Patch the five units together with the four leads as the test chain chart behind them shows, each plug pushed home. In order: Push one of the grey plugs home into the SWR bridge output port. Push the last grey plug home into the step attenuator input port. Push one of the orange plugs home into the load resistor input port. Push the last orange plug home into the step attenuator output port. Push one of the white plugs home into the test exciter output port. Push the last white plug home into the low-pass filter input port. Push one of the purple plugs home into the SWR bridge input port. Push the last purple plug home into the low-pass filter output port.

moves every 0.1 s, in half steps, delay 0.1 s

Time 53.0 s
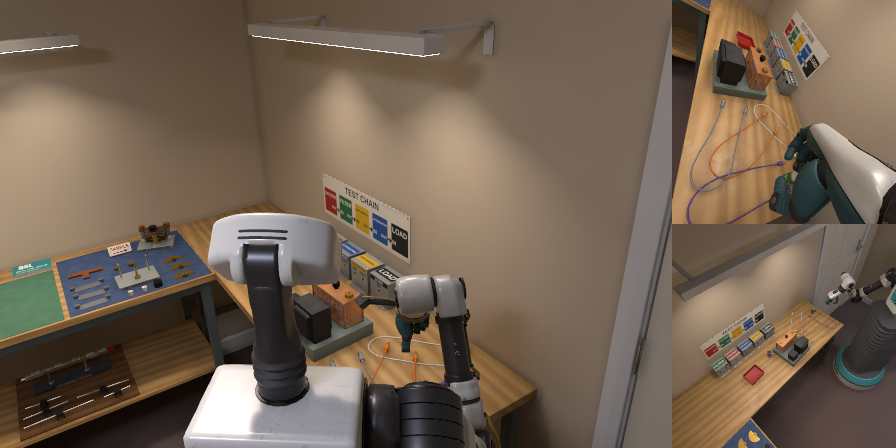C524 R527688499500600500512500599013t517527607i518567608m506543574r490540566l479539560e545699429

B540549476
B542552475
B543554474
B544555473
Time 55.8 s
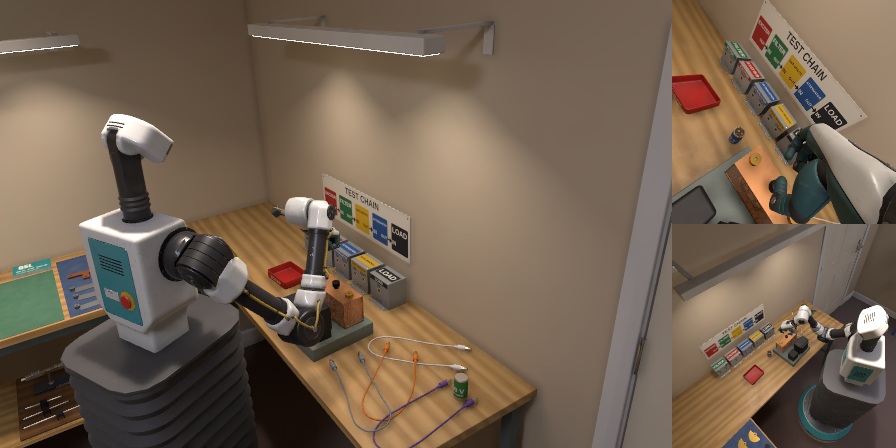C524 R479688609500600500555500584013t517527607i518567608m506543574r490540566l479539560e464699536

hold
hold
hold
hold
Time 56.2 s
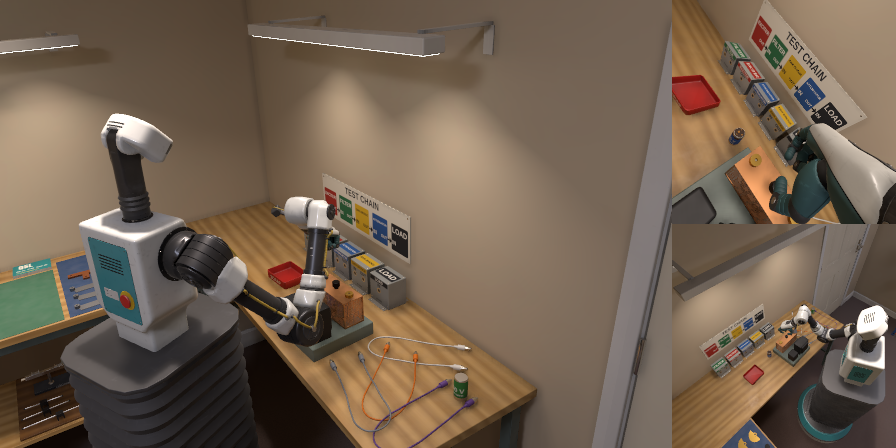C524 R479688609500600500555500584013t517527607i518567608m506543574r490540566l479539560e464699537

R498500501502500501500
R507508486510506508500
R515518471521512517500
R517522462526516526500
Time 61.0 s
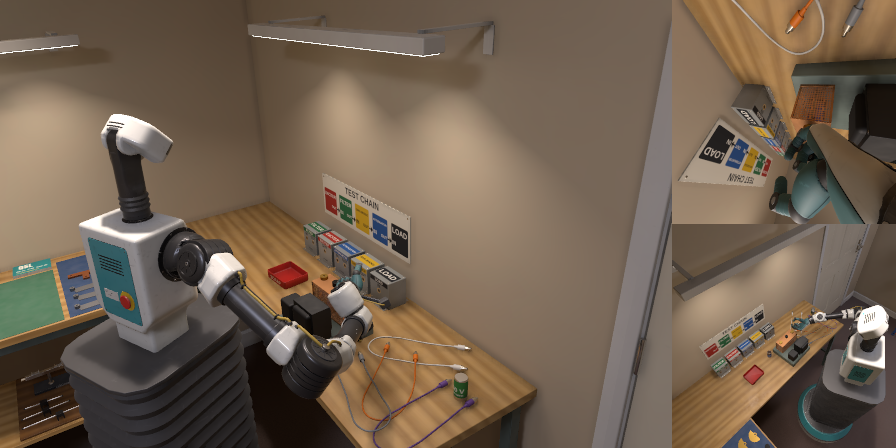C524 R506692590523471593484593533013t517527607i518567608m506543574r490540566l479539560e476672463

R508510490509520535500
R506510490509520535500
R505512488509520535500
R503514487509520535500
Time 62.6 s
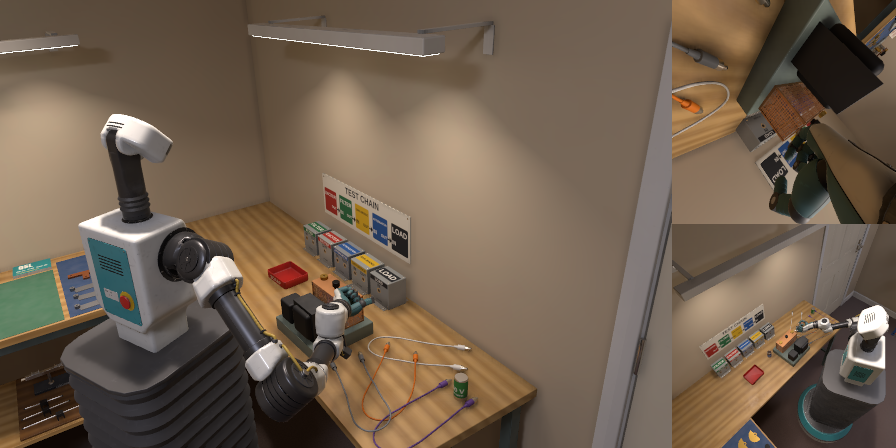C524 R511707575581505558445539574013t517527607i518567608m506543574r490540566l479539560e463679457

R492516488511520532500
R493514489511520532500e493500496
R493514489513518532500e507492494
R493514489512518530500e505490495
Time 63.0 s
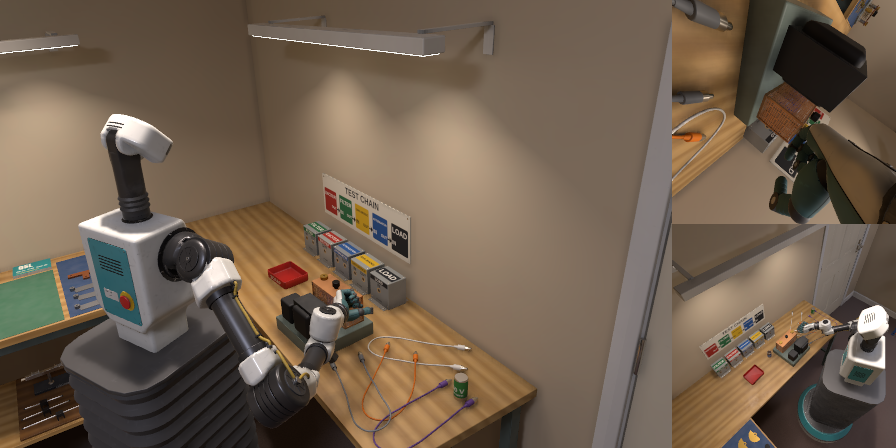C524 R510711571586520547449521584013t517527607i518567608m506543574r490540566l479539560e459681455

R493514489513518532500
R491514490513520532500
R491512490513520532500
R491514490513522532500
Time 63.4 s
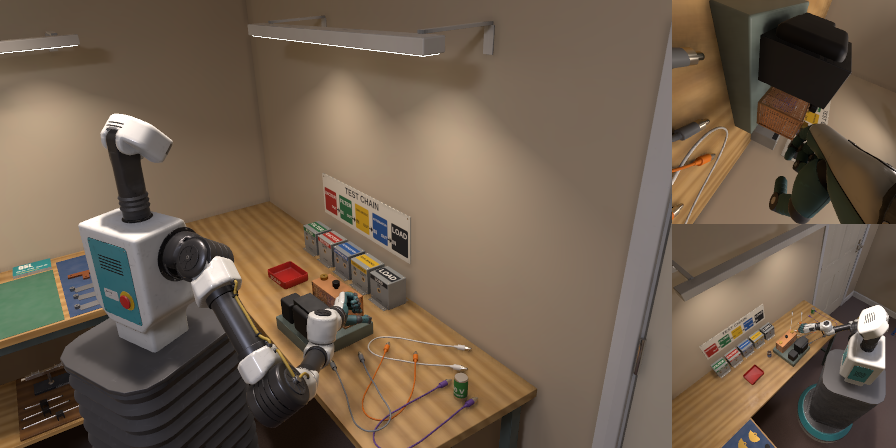C524 R509715568585535538458503591013t517527607i518567608m506543574r490540566l479539560e459680454

R492512492513522532500
R492512492513522532500
R492512494513522532500
R492512494513522532500
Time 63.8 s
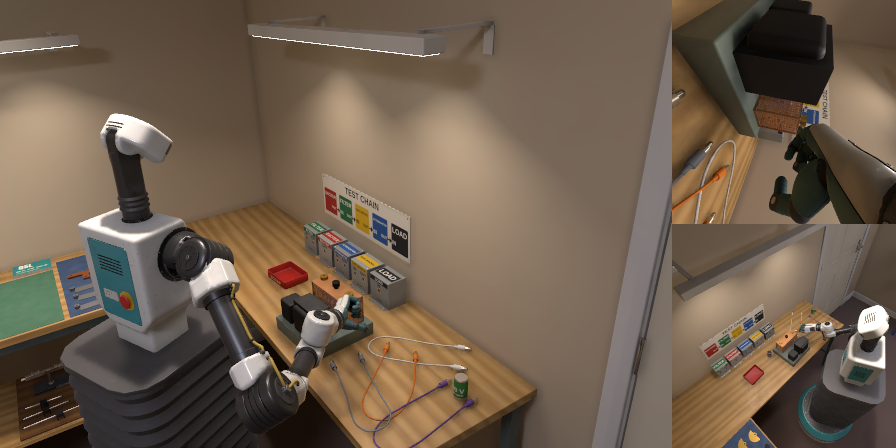C524 R507718565581551530473487595013t517527607i518567608m506543574r490540566l479539560e453684454

R492510494515522531500
R492508494515522531500
R495510495514522529500
R495510495514522529500
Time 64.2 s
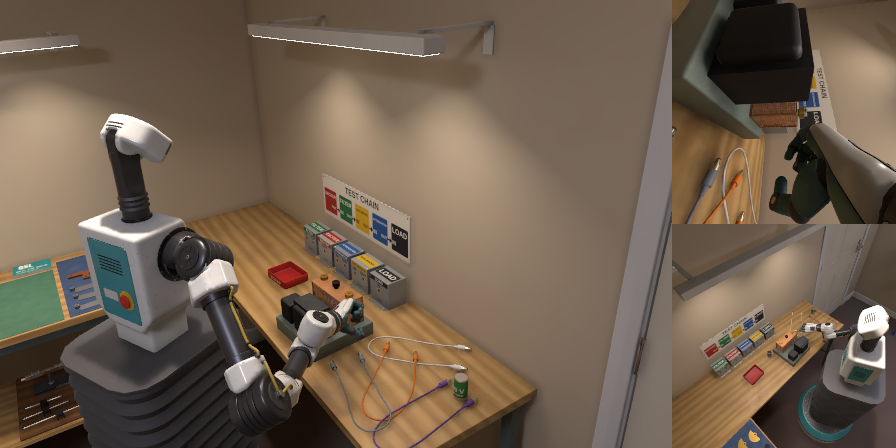C524 R506721563572565524492473596013t517527607i518567608m506543574r490540566l479539560e450686453

R495510495514522529500
R496506499510516520500
hold
R499498504501502502500
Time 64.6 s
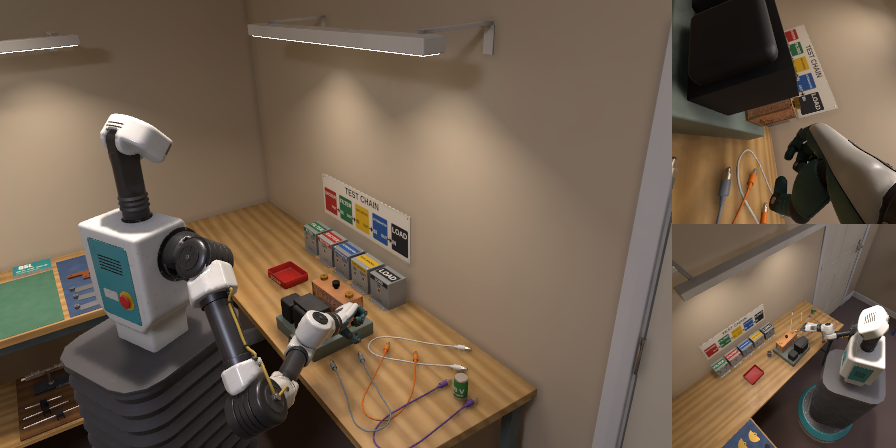C524 R505724561562576521511465593013t517527607i518567608m506543574r490540566l479539560e448688454

hold
hold
R496502501505510511500
R496506499510518522500
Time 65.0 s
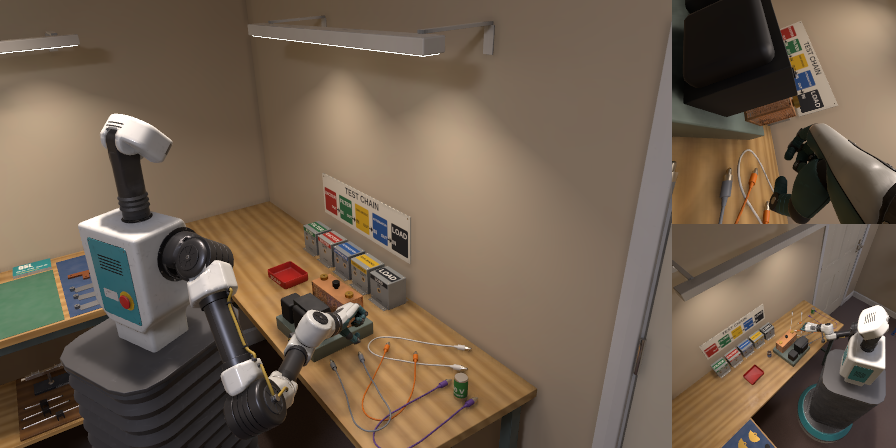C524 R505724561561576521512465593013t517527607i518567608m506543574r490540566l479539560e447688454

R496508499514524529500
R498510499514524529500
R498510499514524529500
R499510498512526528500
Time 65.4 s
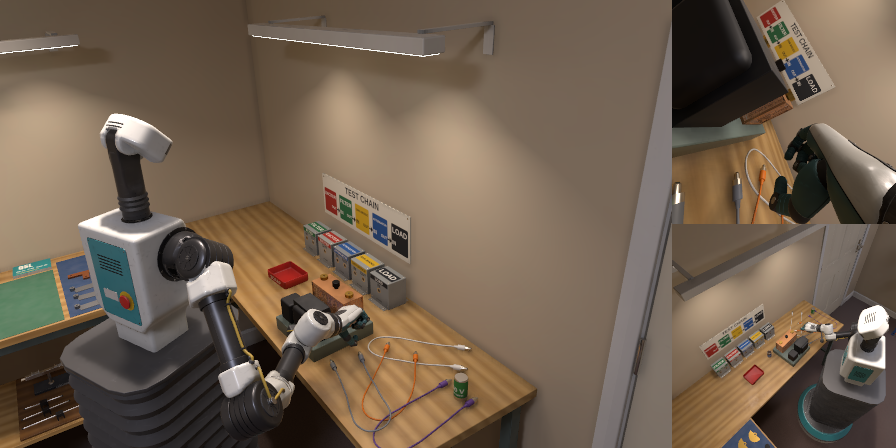C524 R504726560550584519532461587013t517527607i518567608m506543574r490540566l479539560e445690455

R499510498512526528500
R500512500512526528500
R500512500512526528500
R502512499512526528500
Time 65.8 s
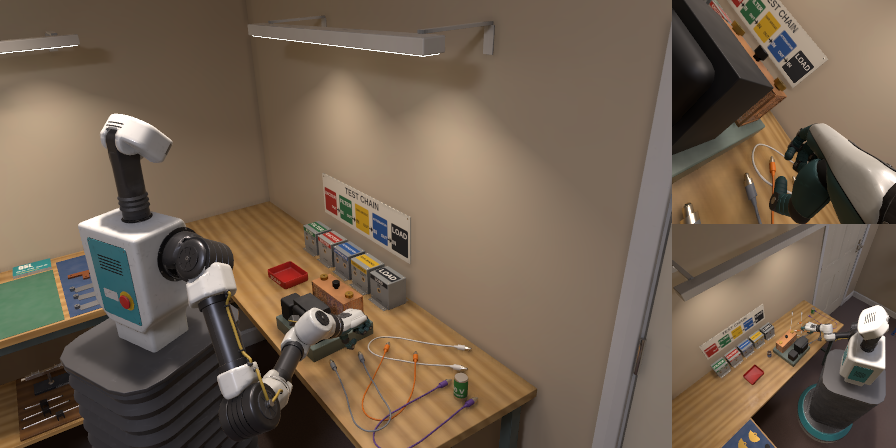C524 R503728559538590519551462577013t517527607i518567608m506543574r490540566l479539560e444693457

R502512499512526528500
R502514499512528528500
R502516499510528528500
R502516499509528526500
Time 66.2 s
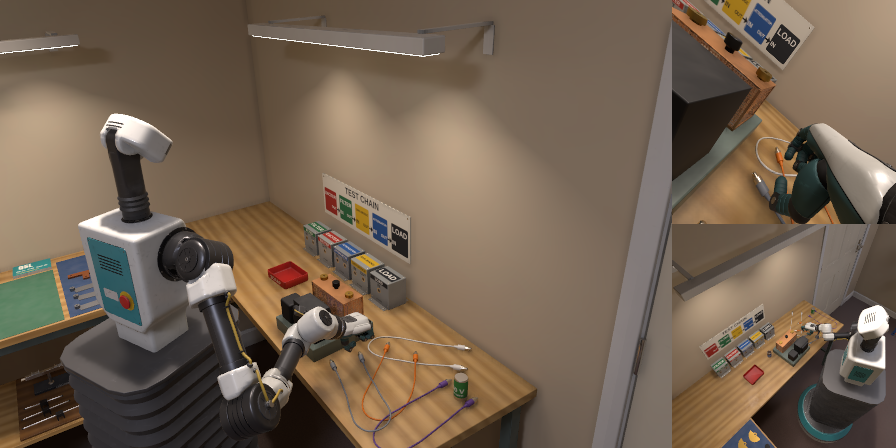C524 R503732559522595522573469561013t517527607i518567608m506543574r490540566l479539560e443695460

R502516499509528526500
R502518499507528527500
R502518499507530527500
R502518499507530527500
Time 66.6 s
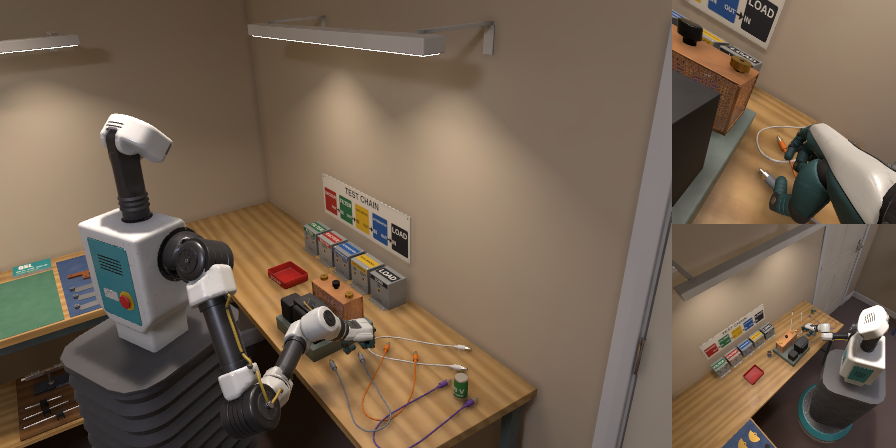C524 R503736558508596525588481544013t517527607i518567608m506543574r490540566l479539560e443698463

R502518499505530528500
R502514501505526526500
R502508501503518518500
hold
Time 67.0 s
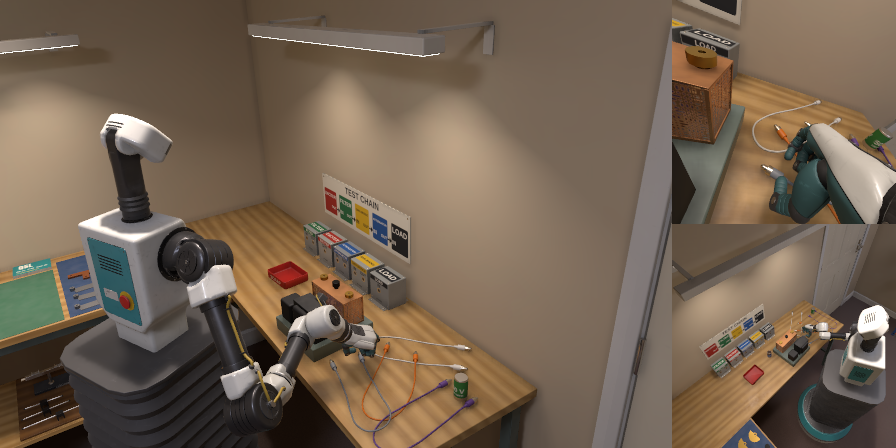C524 R503740558495595529597497525013t517527607i518567608m506543574r490540566l479539560e444700466

hold
hold
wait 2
R499498504
hold
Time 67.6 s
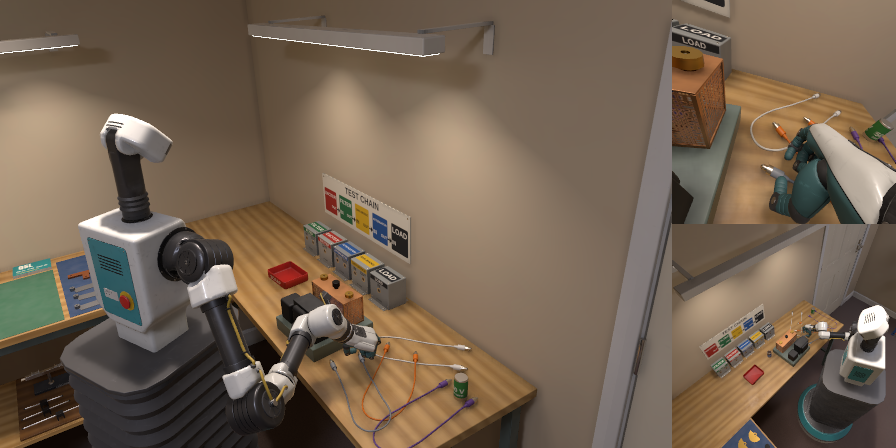C524 R504740558493595530598500522013t517527607i518567608m506543574r490540566l479539560e444700467

R501498504
hold
hold
hold
R500518500500504500500
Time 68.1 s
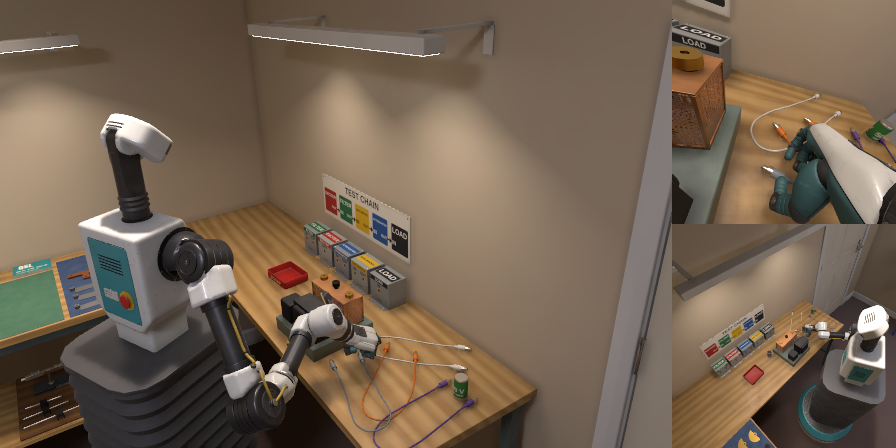C524 R504740558493595530598500522013t517527607i518567608m506543574r490540566l479539560e444701467

R502538499500508500500
R500542500
R498530501
R498520501
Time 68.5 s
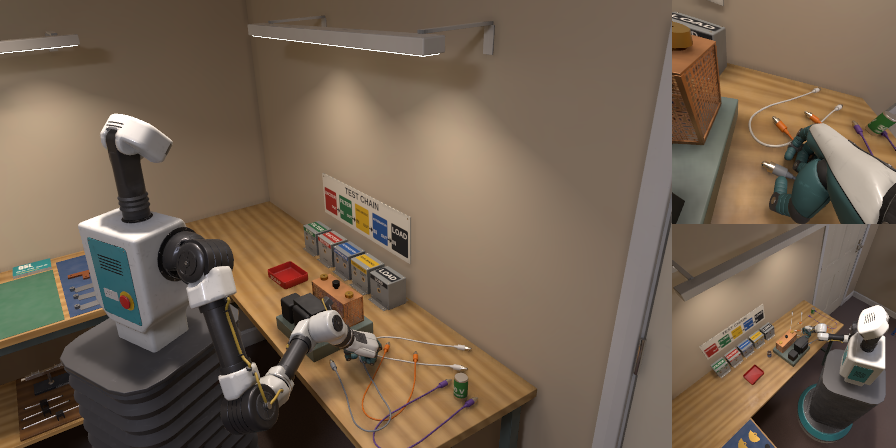C524 R504746558494595530598500518013t517527607i518567608m506543574r490540566l479539560e440704470

R498514501
R499506502
hold
hold
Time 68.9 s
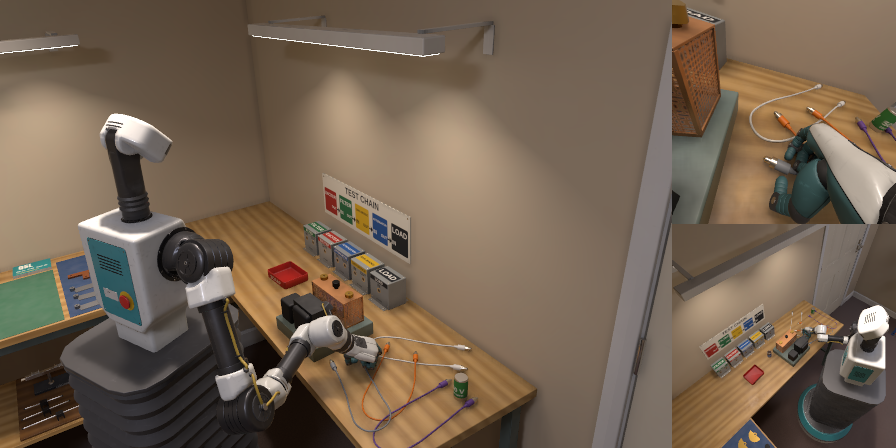C524 R504749558494595530598500518013t517527606i518567608m506543574r490540566l479539560e438705471

Rt500504500i500495500
hold
hold
Rt500503501i500495501
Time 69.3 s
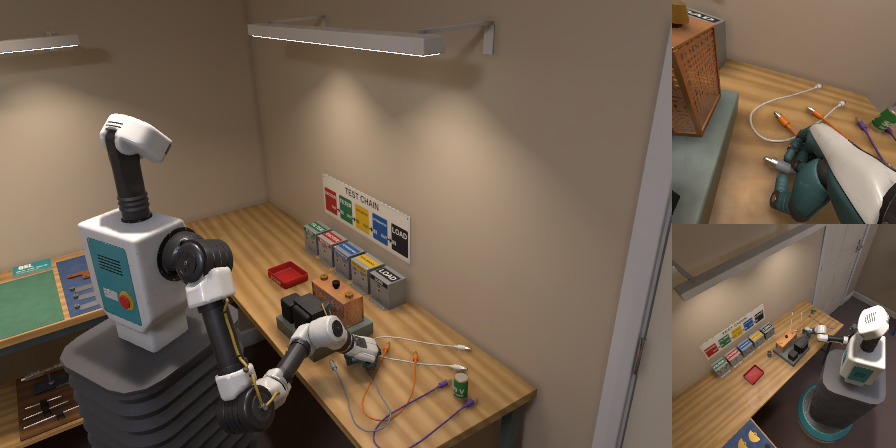C524 R504749558494595530598500518008t517530606i518563607m506543574r490540566l479539560e438705471

hold
Ri500495500
Rt500503500i501495500
Rt501502499i501496498
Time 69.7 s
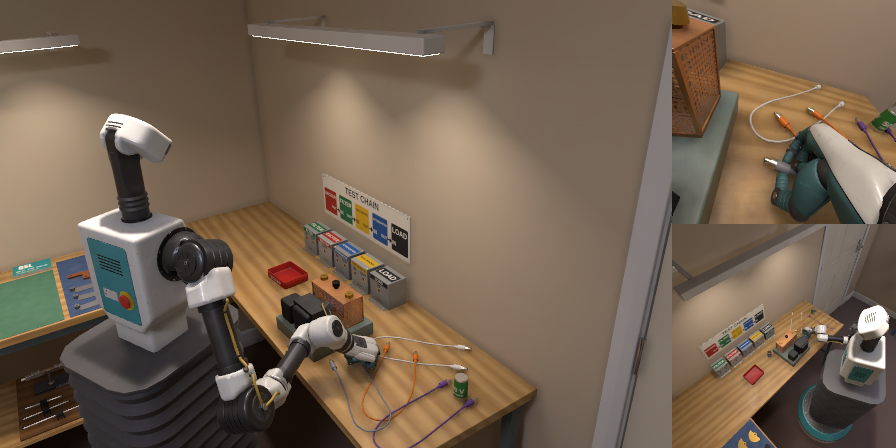C524 R504749558494595530598500518004t517532606i518559608m506543574r490540566l479539560e438705471

Rt502512493i503488492m500500497r500500497l500500498
Rt502521487i504480485l501500497
Rt503523485i504479484m500500497r500500497
Rt503523486i503478484m500500497r500500497l501501497
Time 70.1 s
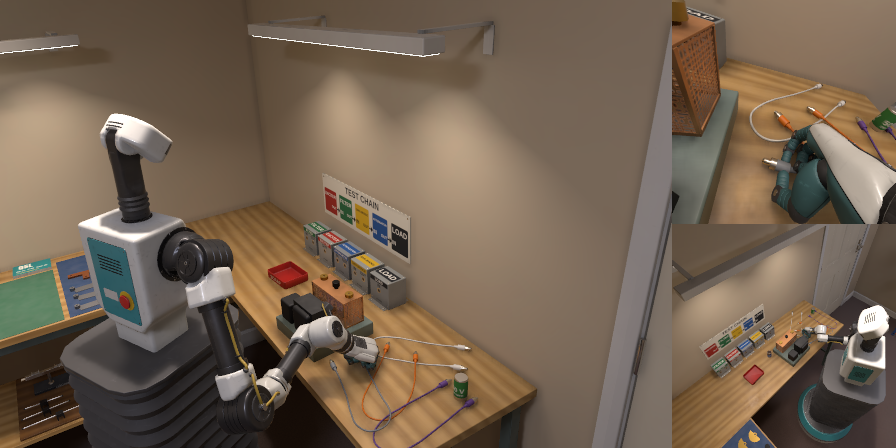C524 R504749558494595530598500518001t518534605i521557607m506543572r490540564l479539558e438705471

Ri504478485m500500497r500500497
R500492500m500500497r500500497l500500498
R500484500m500500497r500500497l500500498
R499470502t503521488i505478486m500500497l500500498
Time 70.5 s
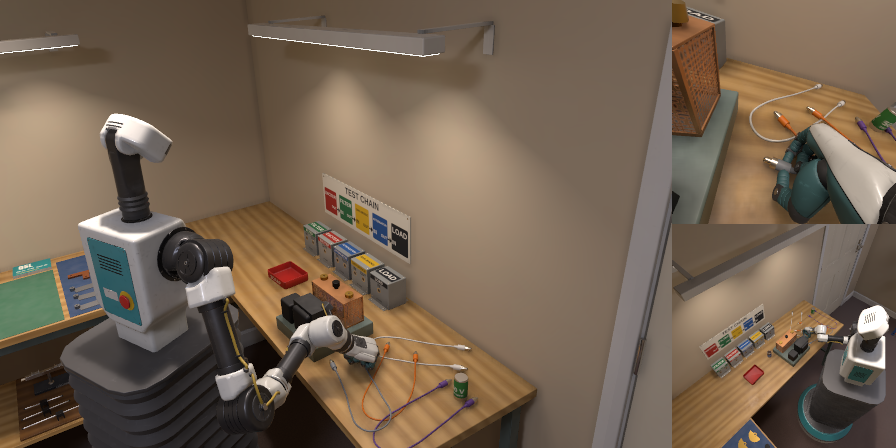C524 R504749558494595530598500518000t518535605i519558607m506543568r490540561l479540555e438705471

R499460502t502517491i504482489m500500497r500501497l500501498
R499470502t502513493i503485491m500500497l500501498
R499484502t501509495i502488493m500500497r500501497l500501498
Rm500501498r500501498
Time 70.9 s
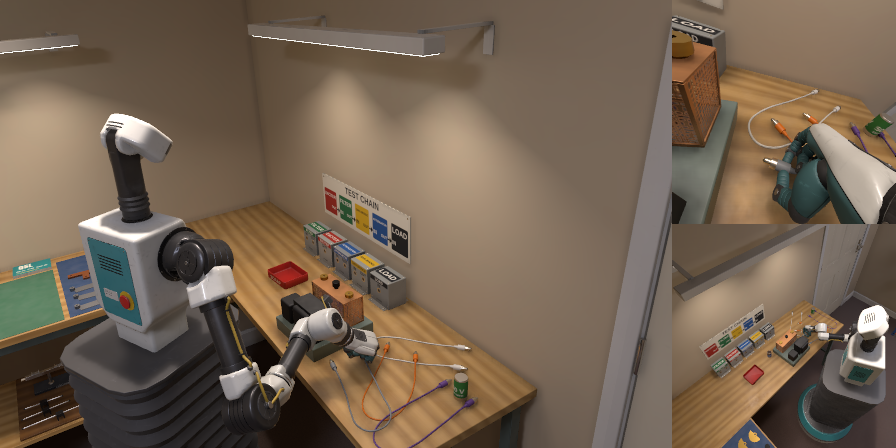C524 R504743558494595530598500518001t518535605i518558608m506543564r490541557l478541552e441703469

Rl500501499
hold
R499490504m500501500r499502500
R500474506501500498500
R505460511503504495500
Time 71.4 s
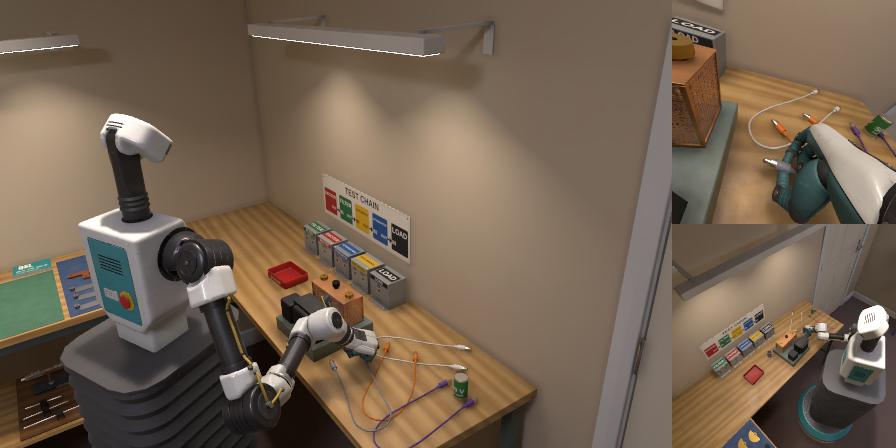C524 R504742558494595530598500518002t518535605i518558608m506545563r490542556l478542551e442702469

R513452517509510494500
R521454525514518496500
R529460531518524499500
R533468537521526501500
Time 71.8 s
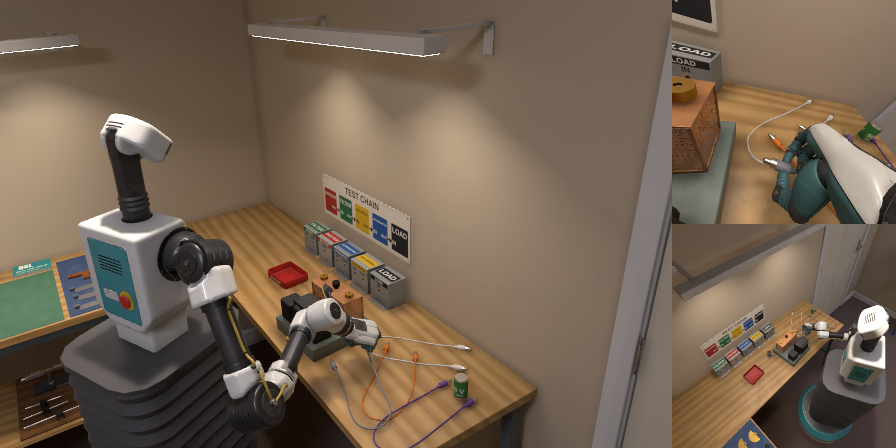C524 R507734561499593536599497512002t518535605i518558608m506545563r489543556l478542551e444703471

R533474537521528502500
R533474537522528504500
R535472538522528504500
R541470543521528502500
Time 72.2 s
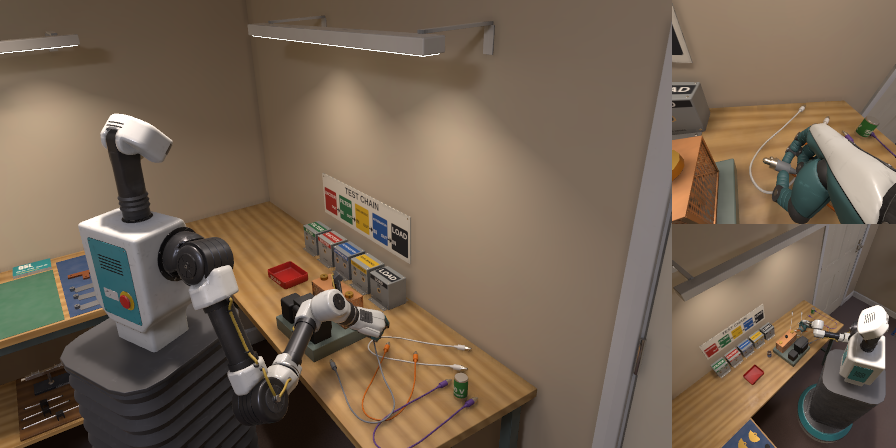C524 R514729568505587548600498493002t518535605i518558608m506545563r489543556l478542551e445707480

R544468548521526502500
R537470544517520502500
R519482524
R504494507
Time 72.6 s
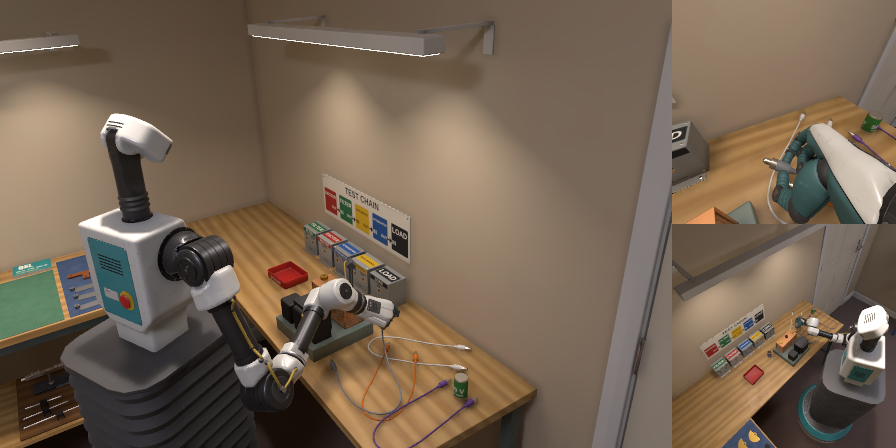C524 R522723577512580559597503476002t518535605i518558608m506545563r489543556l478542551e447710493

hold
hold
R498496501
hold
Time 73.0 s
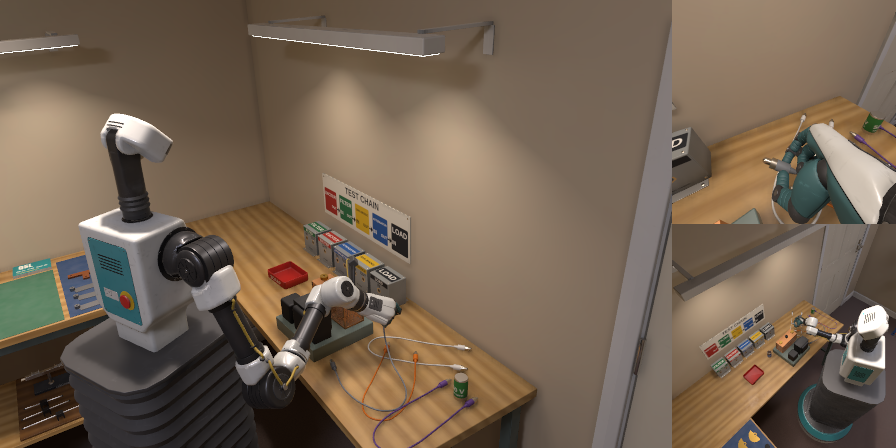C524 R523722578513580559597503475002t518535605i518558608m506545563r489543556l478542551e447711494

B501498500
B503493500
B505489501
R502500499501500502500
hold
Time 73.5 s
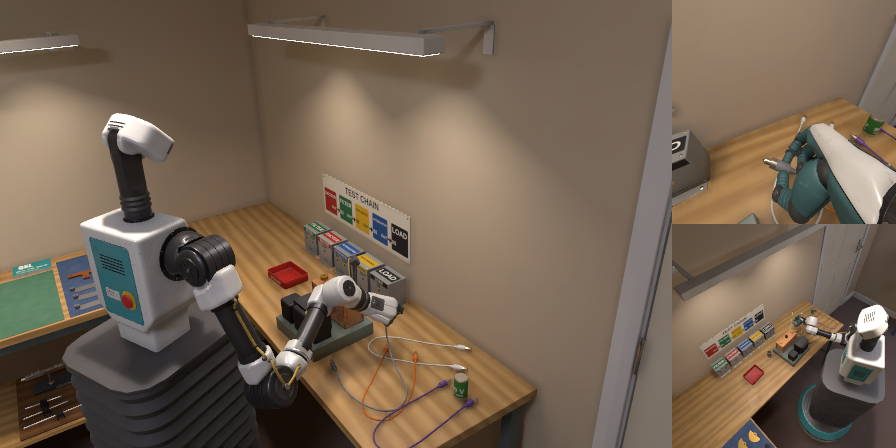C524 R525722578513579559597503475002t518535605i518558608m506545563r489543556l478542551e450710494

hold
hold
R496496501
hold
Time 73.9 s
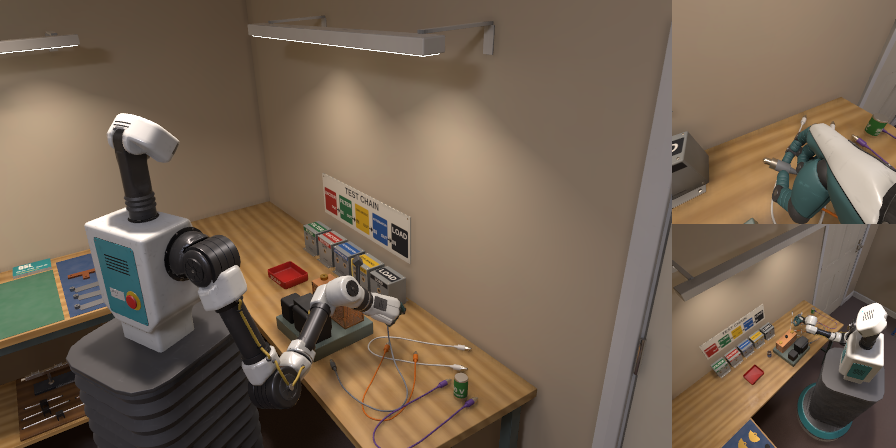C524 R526722578512579559597504475002t518535605i518558608m506545563r489543556l478542551e450711494

hold
hold
hold
hold
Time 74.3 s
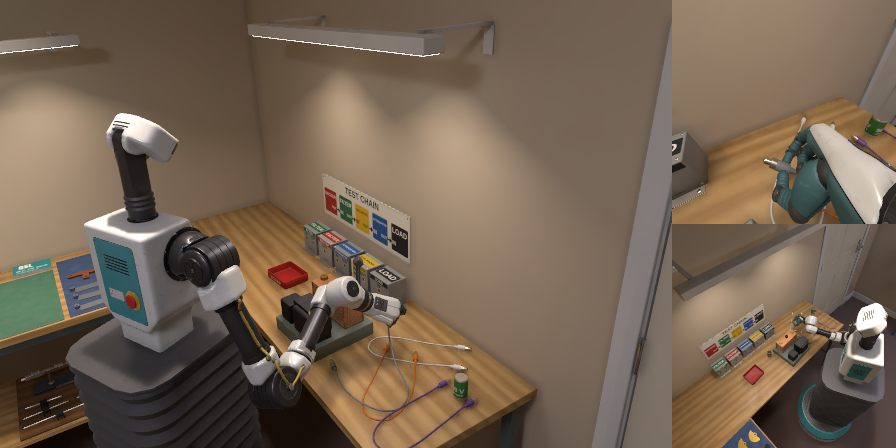C524 R526723578512579559597504475002t518535605i518558608m506545563r489543556l478542551e451710494

R502466506
R506440515
R502438547t502511495i503487491
R494460578501500502500t502510496i503488492
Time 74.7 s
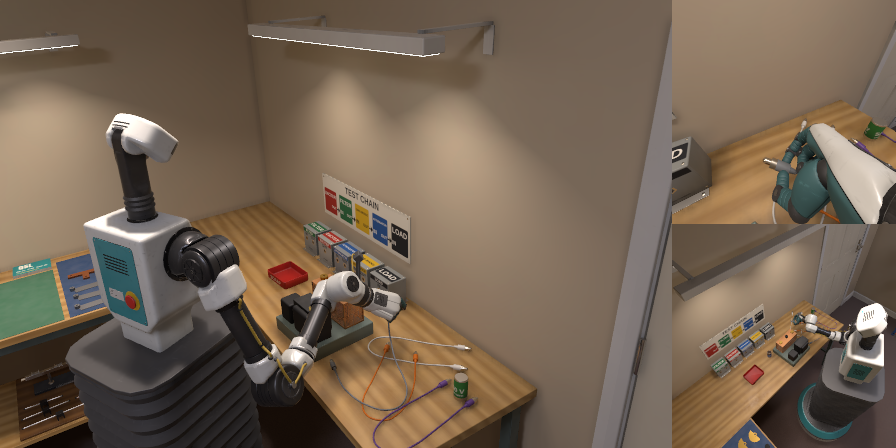C524 R527719579512579560597503475002t518535605i518558608m506545563r489543556l478542551e453710496

R479480597506504509500
R469490598514508515500i503488493
R465498584518512522500
R468498573519516526500
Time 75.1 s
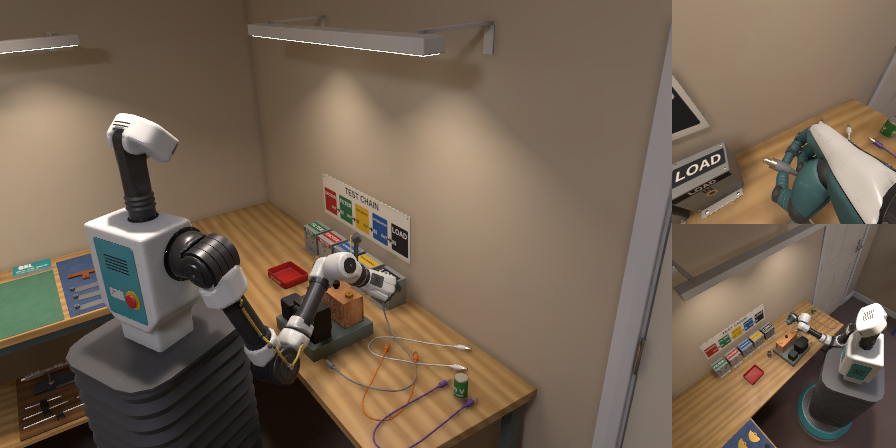C524 R524712596510577563596510473002t518534606i518557608m506545563r489543556l478542551e447713520

R470496566518520528500
R470492564516522529500
R468488565515524531500
R466486565513524532500
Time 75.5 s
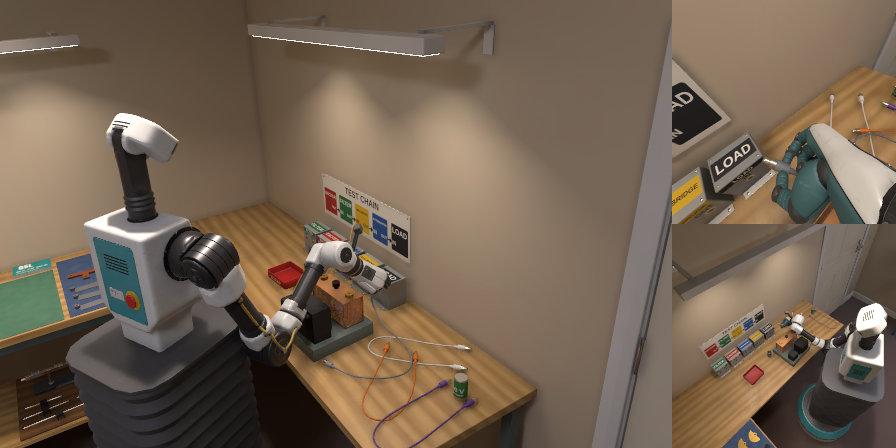C524 R518712608505571570589528465002t518534606i519557608m506545563r489543556l478542551e442710536

R468484565508524531500
R468482565504524530500
R465480568500526529500
R462478573496526530500
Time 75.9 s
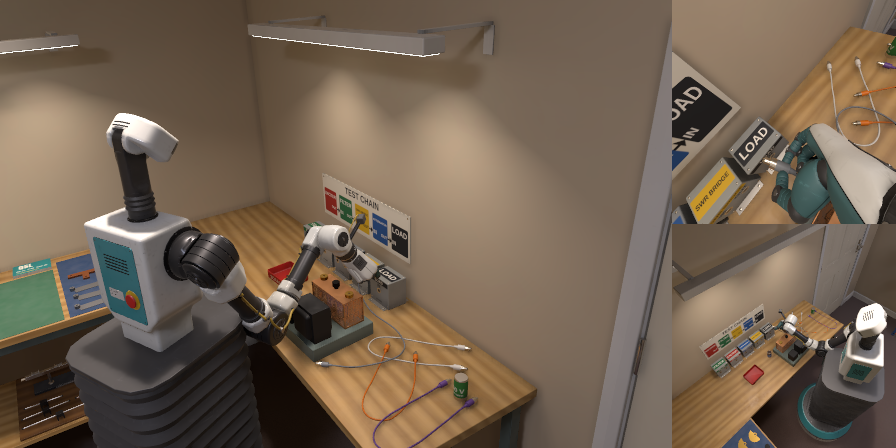C524 R511709623502566575572551453002t518534606i519557608m506545563r489543556l478542551e440704551

R458476582489526530500
R458480588485524529500
R461510579480518524500
R471546560478512518500t502512494i503487492
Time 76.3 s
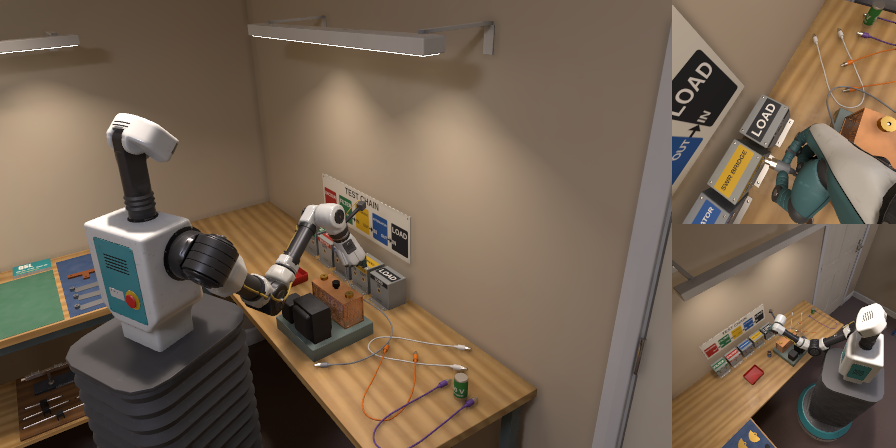C524 R504706639501571570550560438002t518534606i519557608m506545563r489543556l478542551e440690568

R482580532484506511500t502514492i503485490
R491596511t502517491i504483489
R496600499t502519489i504481487
R497586497t503521488i505479485
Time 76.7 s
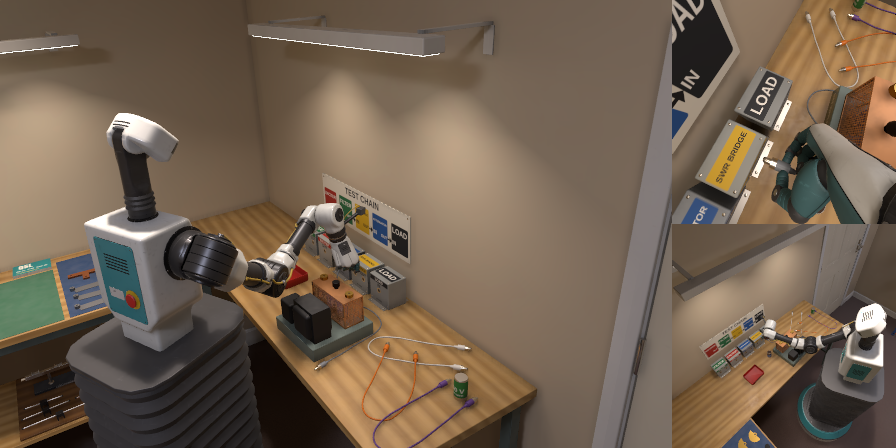C524 R500720647498578562542557429002t518534605i519557607m506545563r489543556l478542551e441684574

R498570499t503523486i505477483
R498556499t503522487i505479484
R498530501t503518490i504482488m500500499r500500499
Rt502514493i503486491
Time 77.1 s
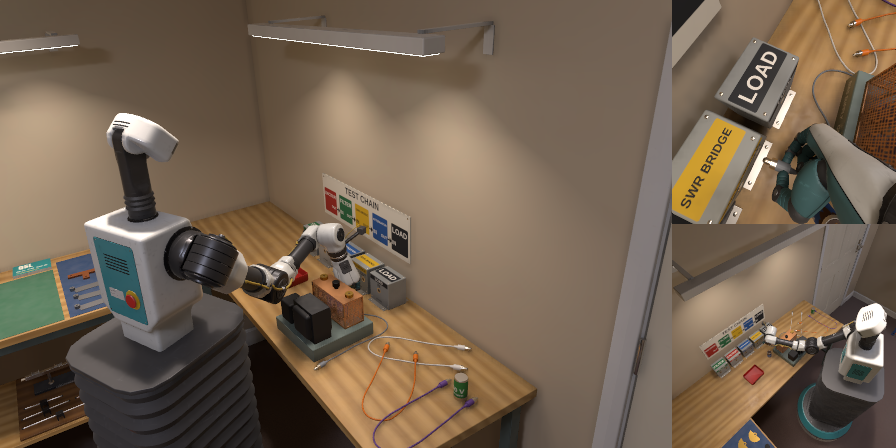C524 R500736647498578562542557429001t518534605i519557607m506545563r489543556l478542551e441687571

Rt501510496i502489494
Rt501510495
hold
hold
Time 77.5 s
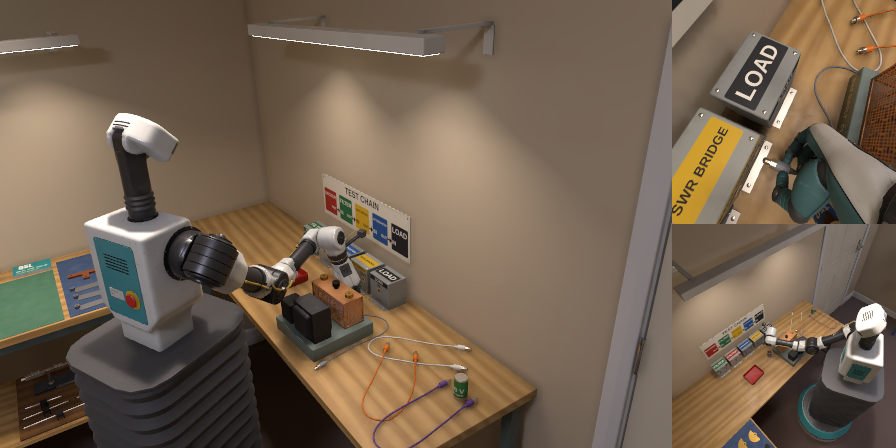C524 R500737647498578562542557429002t518534606i518557608m506545562r490543555l478542551e441687571

hold
R495494497
hold
hold
hold
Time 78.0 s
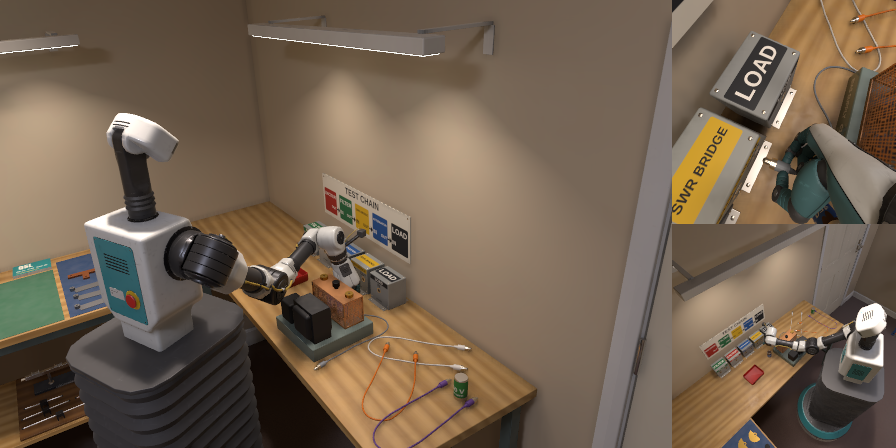C524 R500737647498578562542557429002t518534606i518557608m506545562r490543555l478542551e440687571

R504498501500504500500
R513498501499506502500
R513496503
R509494504
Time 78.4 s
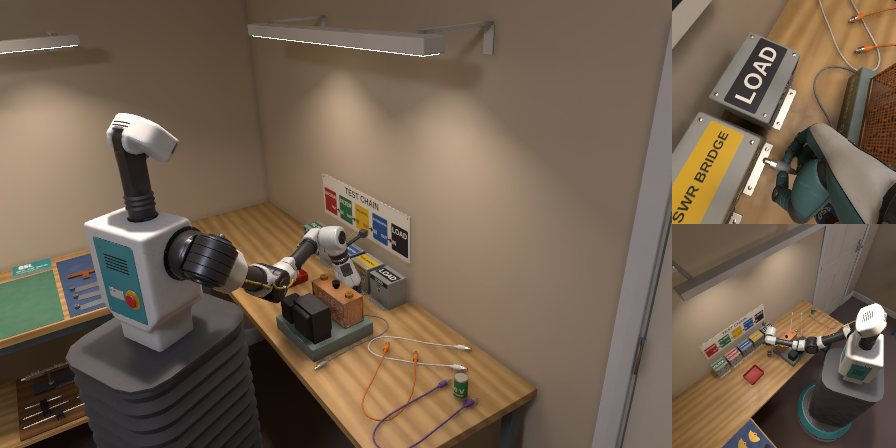C524 R501737647499578562539557428002t518534606i518557608m506545562r490543555l478542551e442686572

R505496503
R505494503
R505496503
R505496505500502500500
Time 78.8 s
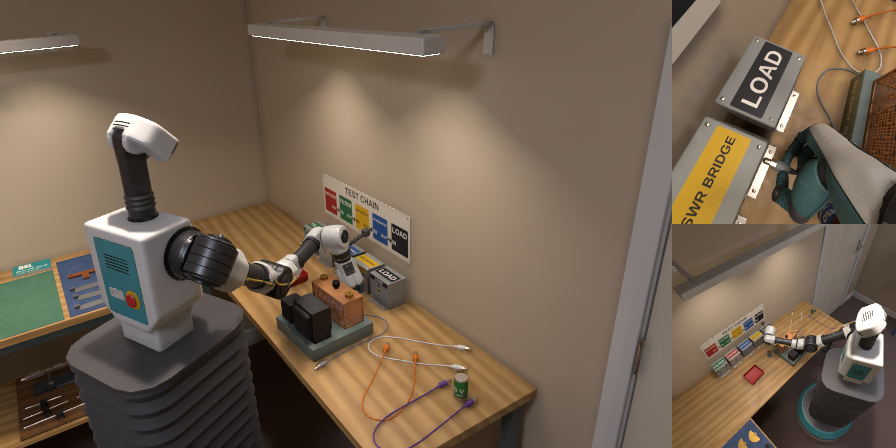C524 R503737648499579562539557428002t518534606i518557608m506545562r490543555l478542551e444684573

R508494508499506502500
R511490509497508505500t502512495i503487492m500500501
R515488510497508505500t503514493i503485490
R518488512499508504500t503517491i504482488
